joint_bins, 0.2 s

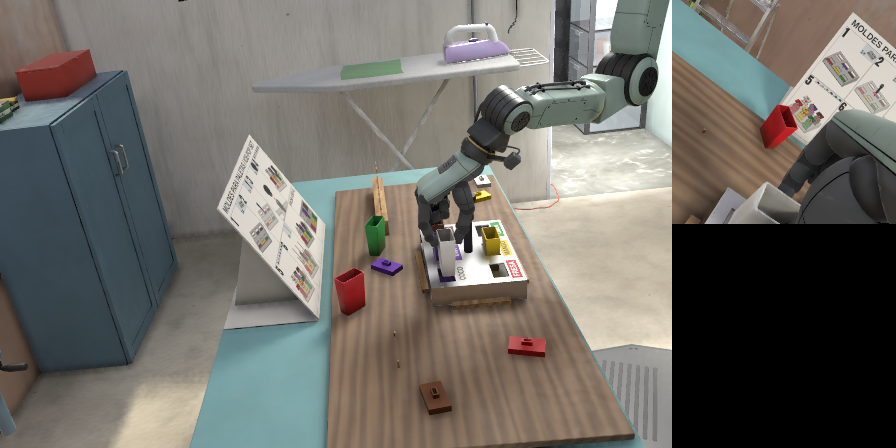R joints -58 8 93 -22 -70 37, 418 432 138, 0 0 -100, 92 38 0, 13, tips 19 33 148, 21 76 150, 9 54 76, -13 52 68. Torso joints 827. Base. Camera 102 1487 724, 41 -80 -44, -91 -40 -12

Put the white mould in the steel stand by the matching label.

128 128 127 128 128 128 0 128 128 128 128 128 128 128 128 128 128 128 128 128 128 128 128
